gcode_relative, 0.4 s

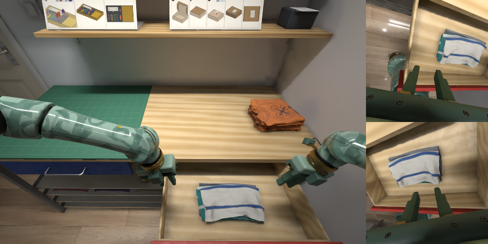R 399 -351 858, 0 31 -95, -2 -95 -31, 32. L 400 53 862, -1 -26 -97, 0 -97 26, 32. Base. Head 0 43. Camera 152 0 1371, 73 0 -68, 0 -100 0

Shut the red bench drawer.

T1 G91 G1 X0.4 Y1.6 Z13.0 A-1.5 B-0.2 C0.0 S31.5
T2 G91 G1 X1.1 Y39.3 Z14.9 A2.4 B0.3 C0.1 S31.9
